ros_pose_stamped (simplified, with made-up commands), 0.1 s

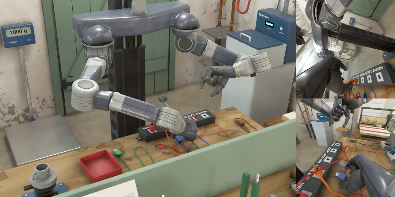R 428 -15 42, -52 5 -85, 9 100 1, 25, tips 15 19 124, 15 74 126, 7 43 74, -10 40 66, -22 39 59. L 350 155 165, 0 -66 -75, 90 33 -29, 25, tips 15 -19 124, 15 -74 126, 6 -44 74, -10 -40 66, -21 -39 59. Base. Camera 1516 -717 900, -78 40 -48, 46 89 0
right_pose: {position: {x: 0.4283, y: -0.0151, z: 0.0417}, orientation: {x: -0.042, y: -0.962, z: -0.016, w: 0.270}}
right_gripper: {position: 0.0247}
right_thumb: {thumb_x: 0.0151, thumb_y: 0.0190, thumb_z: 0.1242}
right_index: {index_x: 0.0149, index_y: 0.0741, index_z: 0.1255}
right_middle: {middle_x: 0.0067, middle_y: 0.0432, middle_z: 0.0744}
right_ring: {ring_x: -0.0098, ring_y: 0.0399, ring_z: 0.0659}
right_little: {little_x: -0.0216, little_y: 0.0392, little_z: 0.0593}
left_pose: {position: {x: 0.3501, y: 0.1555, z: 0.1647}, orientation: {x: 0.493, y: 0.794, z: -0.301, w: 0.188}}
left_gripper: {position: 0.0248}
left_thumb: {thumb_x: 0.0151, thumb_y: -0.0192, thumb_z: 0.1244}
left_index: {index_x: 0.0151, index_y: -0.0744, index_z: 0.1258}
left_middle: {middle_x: 0.0064, middle_y: -0.0436, middle_z: 0.0741}
left_ring: {ring_x: -0.0098, ring_y: -0.0399, ring_z: 0.0659}
left_little: {little_x: -0.0210, little_y: -0.0395, little_z: 0.0592}
base: {forward: 0.0000, left: 0.0000, turn_left: 0.000}

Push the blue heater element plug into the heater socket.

right_pose: {position: {x: 0.4246, y: -0.0133, z: 0.0260}, orientation: {x: -0.043, y: -0.963, z: -0.015, w: 0.267}}
right_gripper: {position: 0.0184}
right_thumb: {thumb_x: 0.0151, thumb_y: 0.0235, thumb_z: 0.1242}
right_index: {index_x: 0.0149, index_y: 0.0691, index_z: 0.1255}
right_middle: {middle_x: 0.0067, middle_y: 0.0433, middle_z: 0.0746}
right_ring: {ring_x: -0.0099, ring_y: 0.0399, ring_z: 0.0659}
right_little: {little_x: -0.0210, little_y: 0.0394, little_z: 0.0589}
left_pose: {position: {x: 0.3502, y: 0.1557, z: 0.1646}, orientation: {x: 0.494, y: 0.794, z: -0.301, w: 0.188}}
left_gripper: {position: 0.0250}
left_thumb: {thumb_x: 0.0149, thumb_y: -0.0192, thumb_z: 0.1244}
left_index: {index_x: 0.0150, index_y: -0.0742, index_z: 0.1258}
left_middle: {middle_x: 0.0064, middle_y: -0.0437, middle_z: 0.0737}
left_ring: {ring_x: -0.0098, ring_y: -0.0398, ring_z: 0.0658}
left_little: {little_x: -0.0215, little_y: -0.0395, little_z: 0.0586}
